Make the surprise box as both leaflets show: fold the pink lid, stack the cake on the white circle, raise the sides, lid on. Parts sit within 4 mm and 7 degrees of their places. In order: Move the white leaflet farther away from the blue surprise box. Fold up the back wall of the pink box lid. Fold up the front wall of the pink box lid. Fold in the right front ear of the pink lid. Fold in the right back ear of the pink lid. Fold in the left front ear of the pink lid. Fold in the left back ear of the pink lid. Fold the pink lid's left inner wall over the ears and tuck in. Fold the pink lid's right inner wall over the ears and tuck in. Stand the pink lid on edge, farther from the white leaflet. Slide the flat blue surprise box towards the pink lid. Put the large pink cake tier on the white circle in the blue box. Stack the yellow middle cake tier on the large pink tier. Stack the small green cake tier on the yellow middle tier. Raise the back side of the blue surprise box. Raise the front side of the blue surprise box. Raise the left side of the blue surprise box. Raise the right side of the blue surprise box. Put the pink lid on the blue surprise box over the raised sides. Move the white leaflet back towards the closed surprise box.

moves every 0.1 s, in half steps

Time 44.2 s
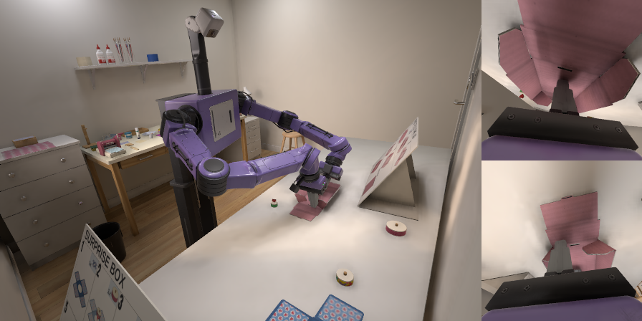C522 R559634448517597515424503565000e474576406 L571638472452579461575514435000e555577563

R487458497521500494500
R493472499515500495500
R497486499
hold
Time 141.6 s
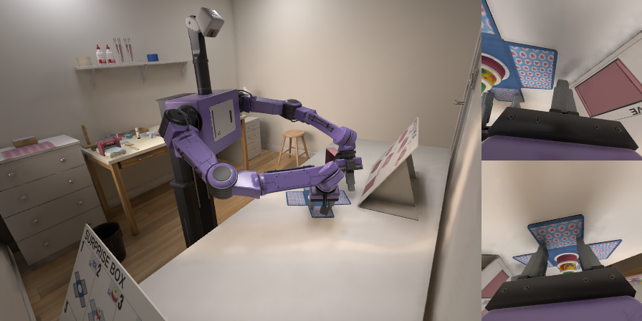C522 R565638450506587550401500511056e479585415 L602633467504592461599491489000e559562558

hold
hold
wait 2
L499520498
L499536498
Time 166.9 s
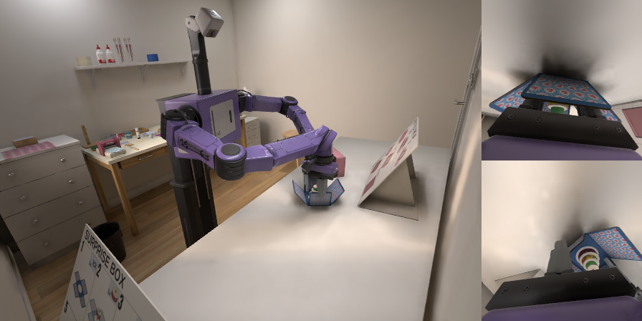C522 R564623442500600496427502568000e487569414 L568638480494586450599500489055e559562586

R496478448
hold
hold
R504500498
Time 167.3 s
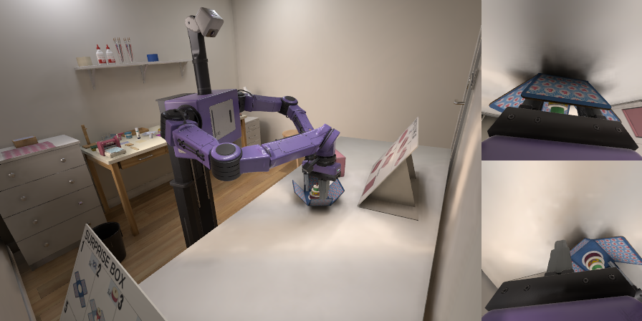C522 R563620436500600496427502568000e485567411 L568638480494586450599500489055e559562585

hold
L500512500
L501506502
L501496502
L501468502
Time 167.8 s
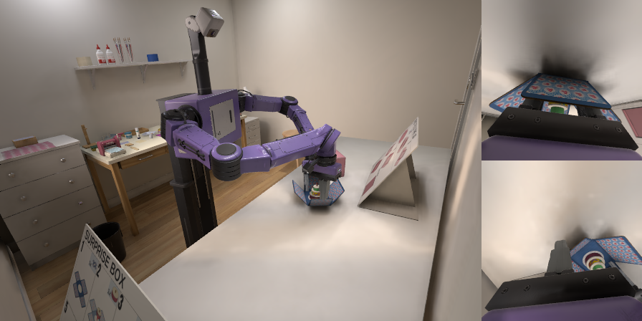C522 R564620435499600496427502568000e485567411 L568638480494587451599500488055e559562586

L501434502e502474513
L500400500
L500388504500500500503
L508408529507498501500
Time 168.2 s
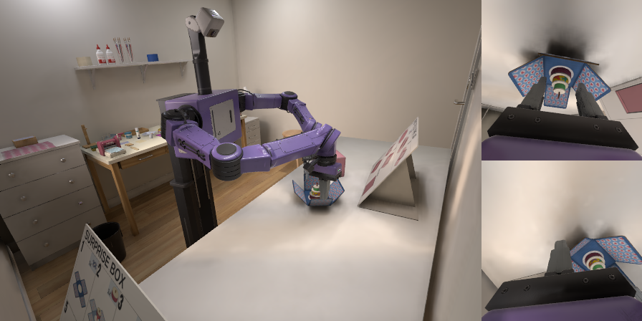C522 R564620436499600496427502568000e485567411 L569622481495587450599500489058e560556588

L523438562513496500505e490462547
L536464594521496501500e486470556
L550474612524494499505e482476558
L557480621529494499500e479476556
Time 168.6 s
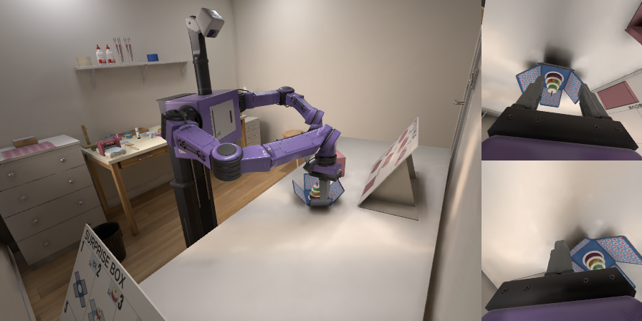C522 R564620436499600496427502568000e485567411 L575615496497592460600500492068e558550597

L561482624530492501504
L562484623530492501500
L565484624530492501503
L567486623529494499500e481486537
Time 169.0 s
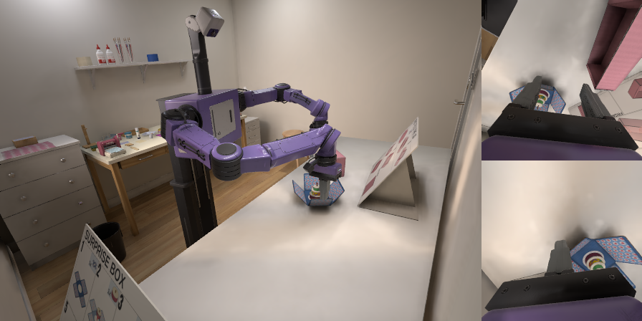C522 R564620436499600496427502568000e485567411 L586612517498597476600501497075e554546605

L570488624529494499500e482490531
L570492624529494499500e487494522
L570494621529492499500e488492520
L568500611526494498500e493500513
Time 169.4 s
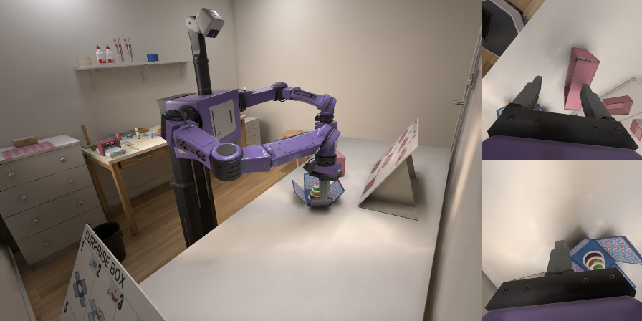C522 R564620436499600496427502568000e485567411 L596610535499599489600501500075e551544611

L560506597522494500500
L548512572515496499500
L533512548509498500500
L519510524
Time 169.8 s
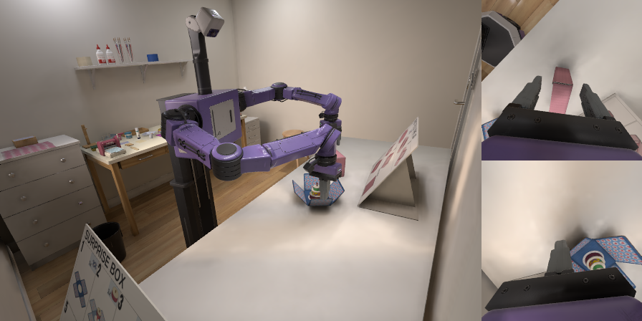C522 R564620436499600496427502568000e485567411 L606612549500600499600500502075e550545612

L507504510
hold
hold
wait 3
L497498499
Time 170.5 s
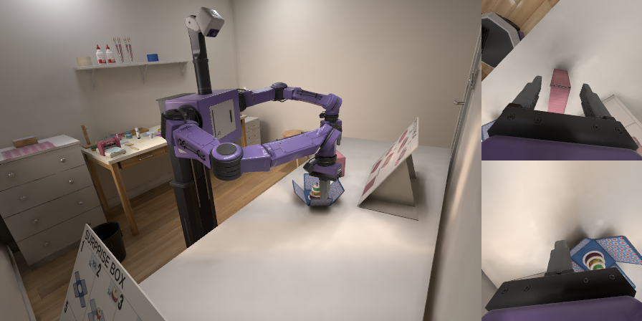C522 R564620436499600496427502568000e485567411 L606612550500600500600500502075e550545611

hold
hold
hold
L500516500500498500496
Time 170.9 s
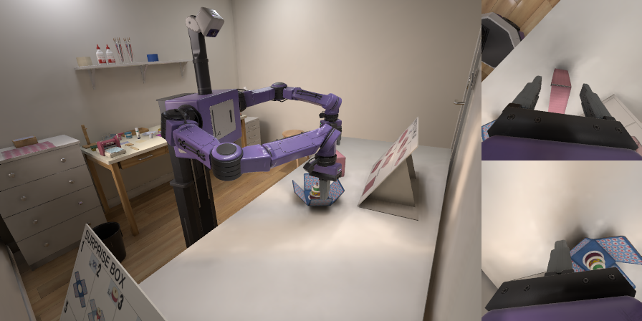C522 R564620436499600496427502568000e485567411 L606612550500600500600500502074e550545612

L500536500500498500493
L498562501500496500500
L497578499500496500500
L497580499
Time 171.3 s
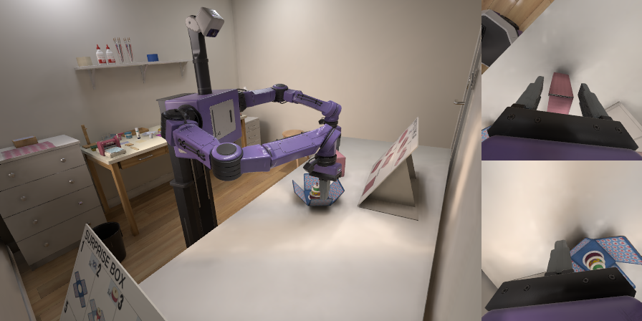C522 R564620436499600496427502568000e485567411 L606621550500600500600500504068e551547611

L497570499500498500500
L500550500
L498534501
L500516500
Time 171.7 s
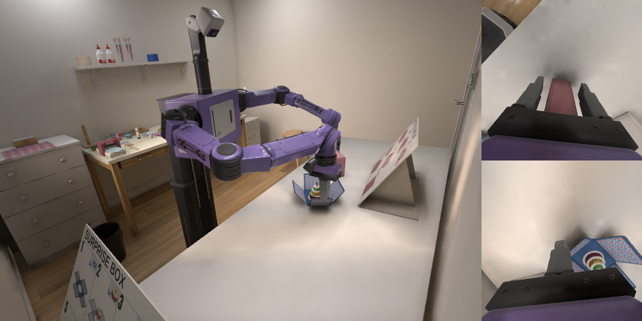C522 R564620436499600496427502568000e485567411 L606631550500600500600500505068e552549609

hold
hold
L500500500500500500467
Le500508500
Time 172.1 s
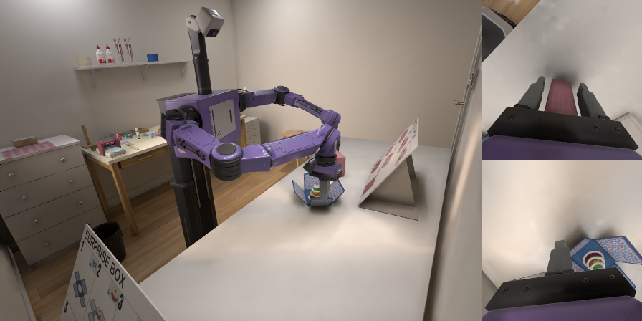C522 R564620436499600496427502568000e485567411 L606632550500600500600500505050e552550609

hold
hold
hold
hold
R488494511506500495510 L500480500
